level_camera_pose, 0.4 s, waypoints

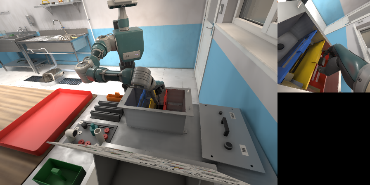R 67 438 541, 33 94 -8, 28 -2 96, 26, tips 15 19 124, 16 75 126, 7 44 66, -10 41 58, -22 42 53. Base. Camera 587, -5 58 81, 100 9 0
R517609385533594492528498596026t500500500i500500500m500500500r500500500l500500500 B500500500

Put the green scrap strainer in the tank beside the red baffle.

R517606385532594492529498596028t500499500i499502500m500500507r500500506l501498505
